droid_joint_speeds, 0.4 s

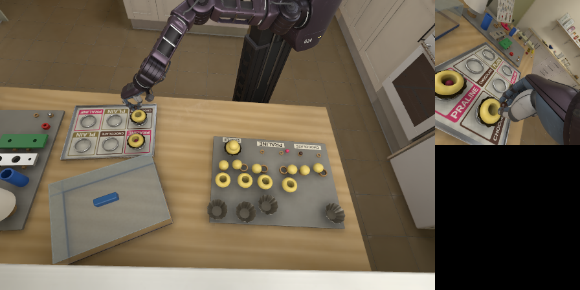R joints 67 117 -99 66 -107 57 -99, 42 -762 94, 0 1 -100, -48 -88 -1, 8, tips 13 28 105, 20 47 106, 5 49 106, -8 34 52, -18 33 47. Torso joints 648. Base. Camera 628 -788 770, -39 29 -87, 48 87 7

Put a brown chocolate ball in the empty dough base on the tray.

[0.03, -0.01, -0.05, -0.01, -0.03, -0.02, 0.03, 1.00, -0.002, -0.002, 0.000, 0.000, 0.000, 0.000, 0.000, 0.000, 0.000, 0.000, 0.003, -0.004, 0.002, 0.000, -0.002, 0.000, 0.000, 0.000, 0.000]
